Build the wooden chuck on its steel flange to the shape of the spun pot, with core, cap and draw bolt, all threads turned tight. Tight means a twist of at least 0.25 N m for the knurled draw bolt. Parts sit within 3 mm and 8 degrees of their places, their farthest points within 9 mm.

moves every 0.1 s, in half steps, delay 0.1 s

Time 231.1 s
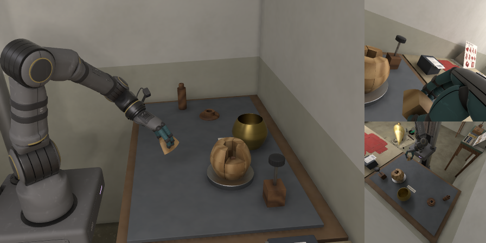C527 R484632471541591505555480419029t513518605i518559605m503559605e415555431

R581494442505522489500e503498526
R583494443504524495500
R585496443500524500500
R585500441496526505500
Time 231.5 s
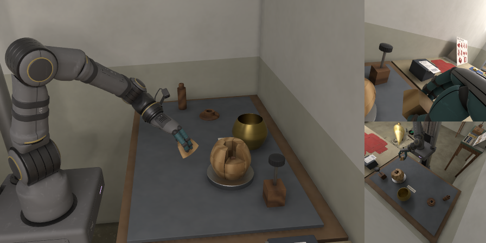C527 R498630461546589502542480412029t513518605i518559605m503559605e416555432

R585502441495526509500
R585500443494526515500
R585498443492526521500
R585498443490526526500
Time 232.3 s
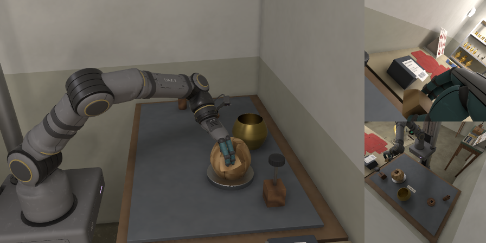C527 R526631442520596483519479404029t513518605i518559605m503559605e446572427

R551498467495516526500
R536498477497512518500
R518498487497506510500
hold
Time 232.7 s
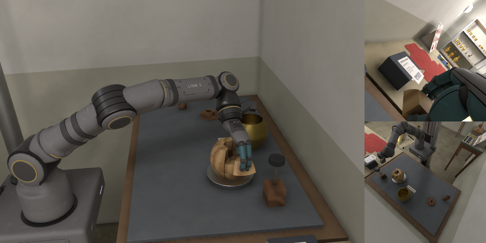C527 R534631436503598479513479403029t513518605i518559605m503559605e457585433

hold
hold
hold
B500507500
B499521500
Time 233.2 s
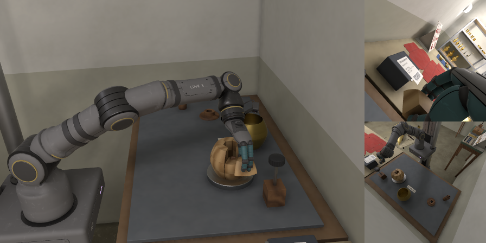C527 R534631436502598479512479403029t513518605i518559605m503559605e458586434

B498538500
B497551501
B496557501
B496556501
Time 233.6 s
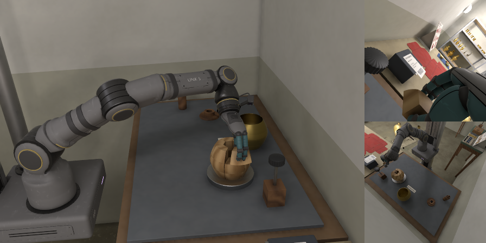C527 R532631451502598479512479403029t513518605i518559605m503559605e456586447

B497548501
B498534501
B499517500
hold
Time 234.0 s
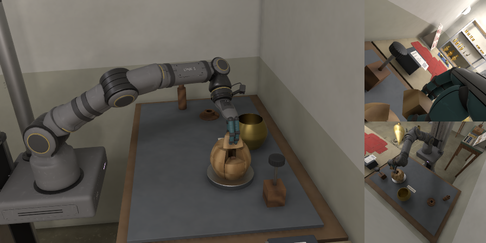C527 R530631470502598479513479403029t513518605i518559605m503559605e454586466

hold
hold
hold
hold
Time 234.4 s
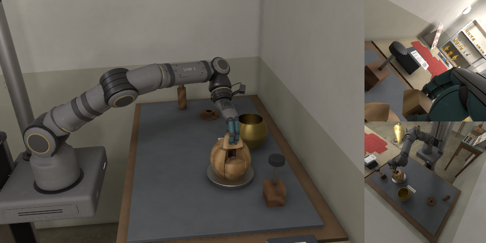C527 R530631469502598479513479403029t513518605i518559605m503559605e454586467

hold
R503506497
R506512493502498501500
R509518490502496499500
R509520490502496499500
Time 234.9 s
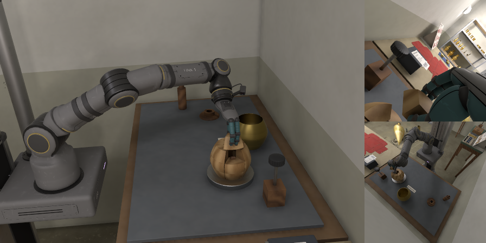C527 R531632469502598479513479403029t513518605i518559605m503559605e454587467

R505522497
R501526502
R500528506
R500528506
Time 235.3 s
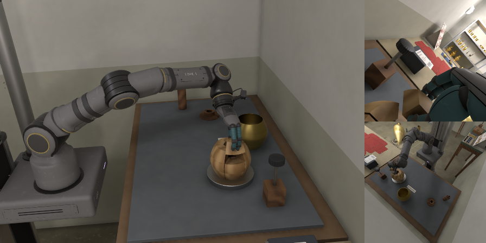C527 R532636468503598480514480403029t513518605i518559605m503559605e455587466

R499526504
R499524502
R500518500
R500514500
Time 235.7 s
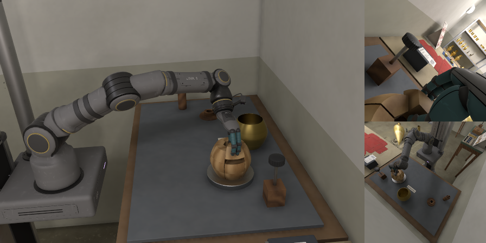C527 R532641469503598480514480403029t513518605i518559605m503559605e455589466

R500512500
R498512499
R501512498
R501512498
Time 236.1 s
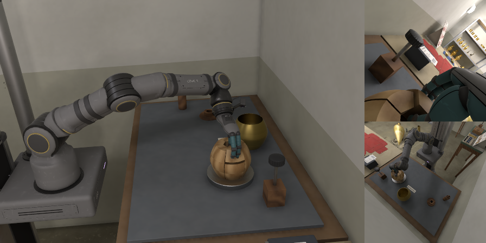C527 R532643469503598480514480403029t513518605i518559605m503559605e456589466

R501510498
R500510500
hold
hold
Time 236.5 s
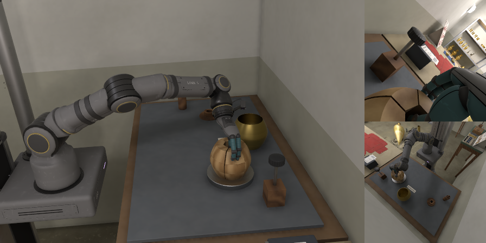C527 R532645469503598480514480403029t513518605i518559605m503559605e456590466

R499502498
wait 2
Rt500511498i499493499m501497500
R501500498t500504500i500498500m500499500
Rt500499500i500501500m500501500
Rt500499500
Rt500498500i500502500m500502500
R500498500t500498500i500502500m500503500
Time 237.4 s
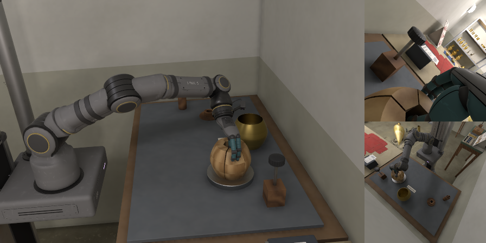C527 R532645469503598480514480403032t513516605i518561606m504560605e456590466

R500492500t500495500i500506500m500506500
R500484500t500494500i500507500m500507500
R501468498
R500452500t500500499i500501500m500501500
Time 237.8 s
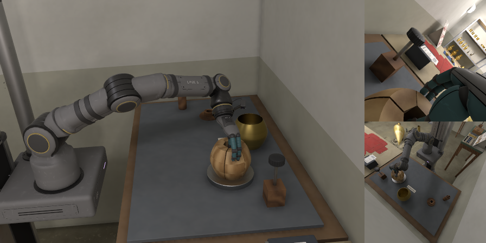C527 R532644469503598480514480403043t513511605i518567606m504567606e456590466

R497446503502498501500t500501500
R495450511502494501500i500498500e490484497
R488466526502488501500
R483480545502482501500
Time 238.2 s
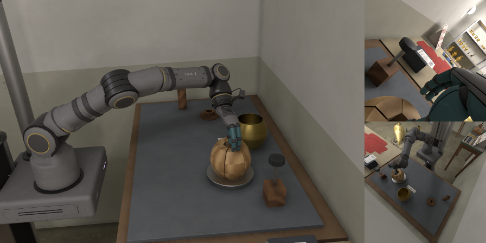C527 R531635470503598481516481403043t513511605i518567606m504567606e454587467

R474492570504474501500
R468496589504466501500
R462498606506460502500
R459498615506456502500e482472513
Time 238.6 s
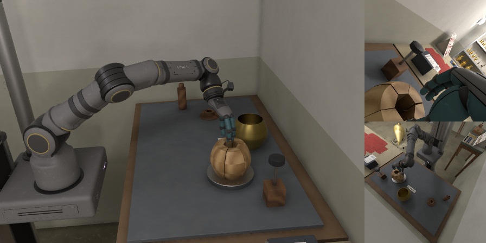C527 R528634480505598483529482406043t513511605i518567606m504567606e452583467

R457500621505454504500e485480516
R457500623505454504500e490486520
R457500623505454504500e491490524
R457498621505454504500e492492527
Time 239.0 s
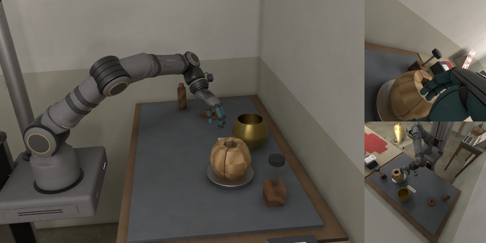C527 R521634500508599487553485416043t513511605i518567606m504567606e449579470

R457498621505454504500e494496529
R457498621505454505500e497500532
R457500621505454505500e498504535
R457500621505454505500e500508537
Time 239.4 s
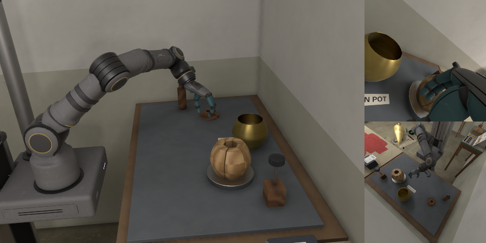C527 R513634524508599492576489436043t513511605i518567606m504567606e448578475

R459500621505454505500e501512542
R459498621505454505500e499516546
R459498621505454505500e498518549
R457498621503454505500e498522551
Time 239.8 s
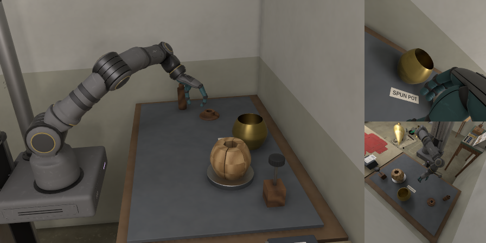C527 R506634545506600497591493458043t513511605i518567606m504567606e448579482

R457498621503454505500e497526555
R459500621502454507500
R460500618502454507500
R462500612503456505500
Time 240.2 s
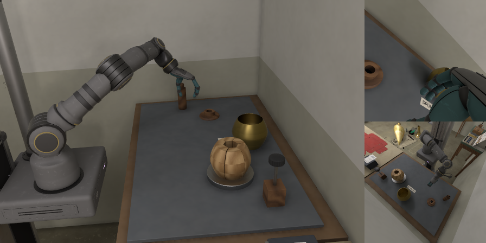C527 R498634566503600499599497484043t513511605i518567606m504567606e447584492

R466500598501462504500
R473504582501468502500
R482508557501478502500
R488512536502484501500
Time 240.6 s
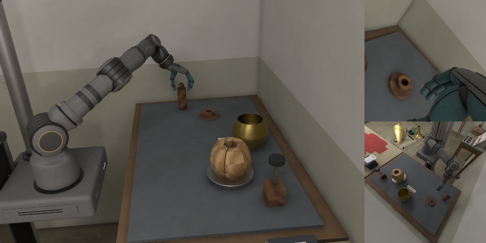C527 R493634582501600499600499504043t513511605i518567606m504567606e444589503

R493510519
hold
hold
hold
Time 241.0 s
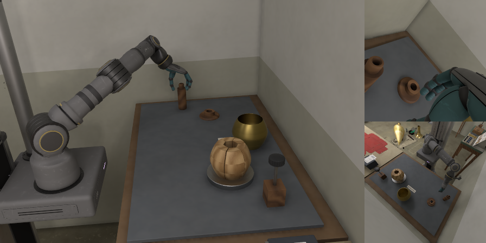C527 R491636587500600500599500511043t513511605i518567606m504567606e443591506

hold
hold
hold
R501496498
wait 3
B500501500
B501509500
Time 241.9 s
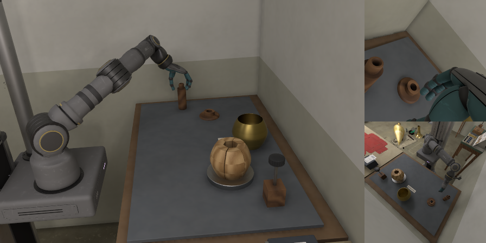C527 R492636587500600500599500511043t513511605i518567606m504567606e443591506

B503524499
B504541499
B505550499
R499502502 B505549499
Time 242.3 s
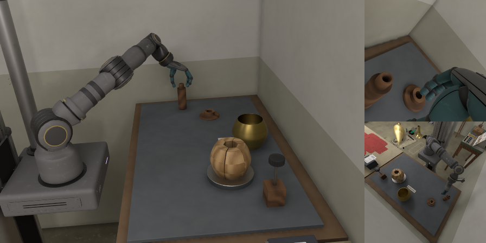C527 R492636597500600500599500511043t513511605i518567606m504567606e444591514

B505539499
B503523499
hold
hold
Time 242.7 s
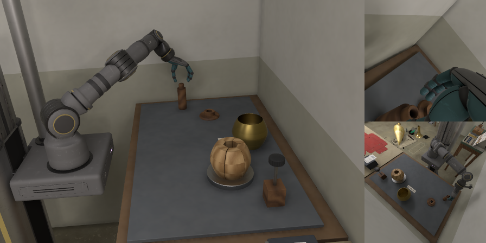C527 R493636611500600500599500511043t513511605i518567606m504567606e445591529

hold
hold
hold
hold
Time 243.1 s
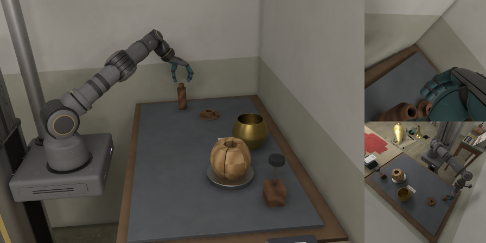C527 R493636611500600500599500511043t513511605i518567606m504567606e445591529

R501500498
R496510499
R492520500
R492526500
R496526499
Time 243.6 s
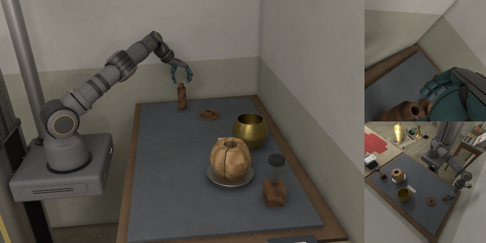C527 R492638611500600500599500511043t513511605i518567606m504567606e445591529

R501522498
R501520498t500503500i500497500m500497500
R501514498t500505500i500495500m500495500
R501510498i500494500m500495500
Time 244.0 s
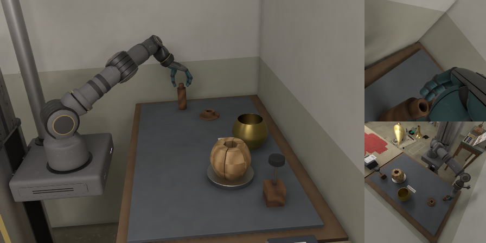C527 R492642611500600500599500511040t513513605i518565606m504566605e446592529

Rt500505500i500494500m500495500
R501502498t500505500i500493500m500495500
Rt500505500i500493500m500494500
Rt499505500i500493500m500494500
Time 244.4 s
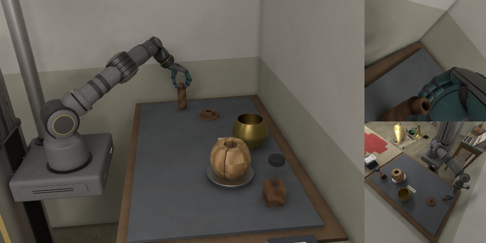C527 R492643611500600500599500511029t513518605i518559606m504560606e446593529

Rt499505500i500493500m500494500
Rt500506500i500493500m500494500
Rt500501499i500498499m500494499
Rt500505498i500495498m500498499
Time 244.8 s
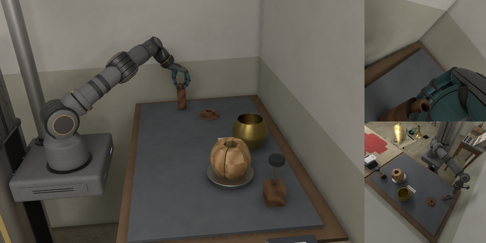C527 R492643611501600500599499511019t513521605i518552607m504553606e446592529

Rt501511497i499492497m500498498
Rt501517495i499490497m500497498
hold
Rt502516496
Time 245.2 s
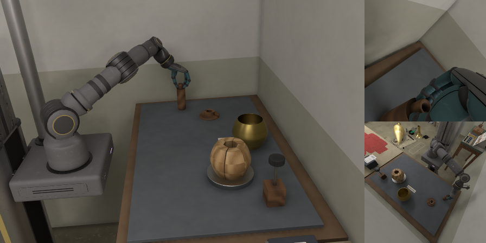C527 R492643611500600500599500511017t512522604i518551606m503553605e446593529

Rt502515496i500490496m500496498
hold
hold
Rt501507499i499495499m500498500
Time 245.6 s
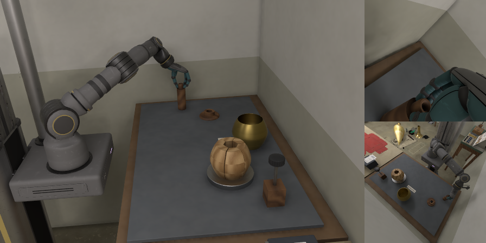C527 R492643611500600500599500511016t512523604i518551605m503553605e446593529

Rt501500500i499500500m500500501
Rt500499500i499501500m500501500
Rt500499500i500502500m500502500
Rt500498500i500502500m500503500
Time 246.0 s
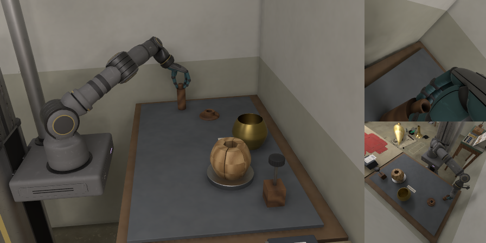C527 R492643611500600500599500511020t512521605i518552606m503554605e446593529

Rt500498500i500503500m500503500
Rt500492500i500511500m500508500
Rt500490500i500513500m500511500
Rt500493500
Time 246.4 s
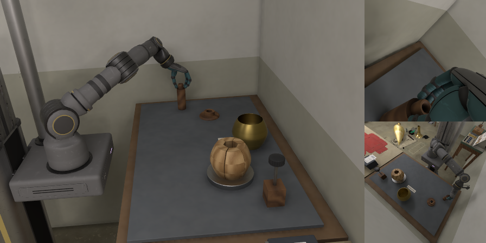C527 R492643611500600500599500511030t512516605i518559606m503560605e446593529

Rt501497500
hold
hold
Rt500501500
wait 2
R497498495
R496500493t500503500i500497500m501497500
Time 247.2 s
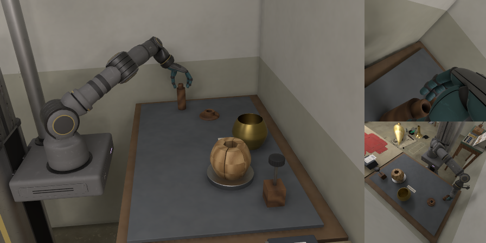C527 R492643611500600500599500511042t513512605i518567606m503567606e446593529

Rt500505500i500494500m501494500
Rt500505500
Rt500505500i500493500m500494500
Rt500505500i500493500m500494500
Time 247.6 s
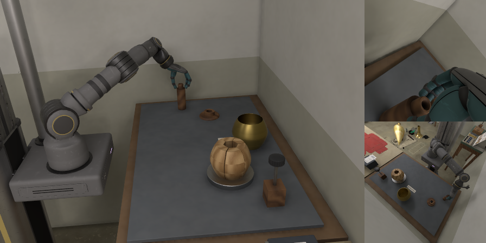C527 R492643610500600500599500511033t513516605i518562606m504562606e446592528

Rt500504500i500493500m500494500
Rt500505500i500493500m500494500
Rt500505500i500493500m500494500
Rt500500499i500492499m500499499
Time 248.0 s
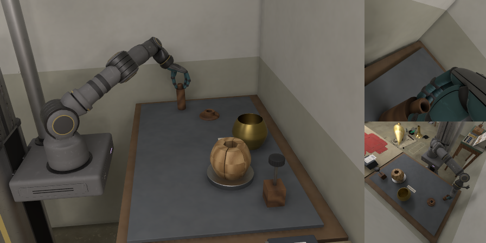C527 R492643610500600500599499511023t513520605i518555606m504556606e446592528

Rt500506498i500495498m500497498
Rt501512497i499492497m500496498
Rt501515497i499492497m500496499
Rt501509499i499493498m500499500
